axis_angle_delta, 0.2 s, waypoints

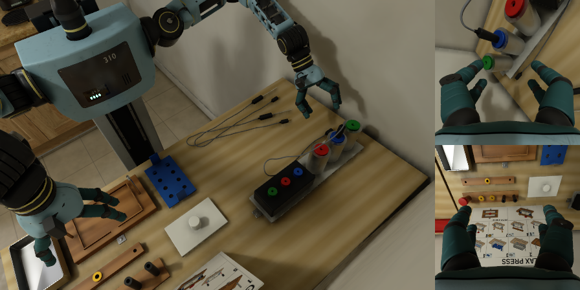R 538 -184 316, 0 0 -100, 0 100 0, 112, tips 19 -66 131, 19 66 131, -19 66 131, -19 -66 131. L 503 506 144, 68 4 -73, -61 -52 -60, 75, tips 18 46 131, 19 -46 131, -19 -46 131, -19 46 131. Base. Camera 834 -44 776, -53 27 -81, 56 82 -9

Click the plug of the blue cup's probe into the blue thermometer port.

right position: 0.0 0.0 0.0; rotation: 0.99 -0.13 -0.01 0.1
left position: -0.2 1.0 -1.6; rotation: 0.55 0.81 -0.22 19.5; gripper: 7.6; thumb: 0.0 0.0 0.0; index: 0.0 0.0 0.0; middle: 0.0 0.0 0.0; ring: 0.0 0.1 0.0
base: 0.0 0.0 0.0
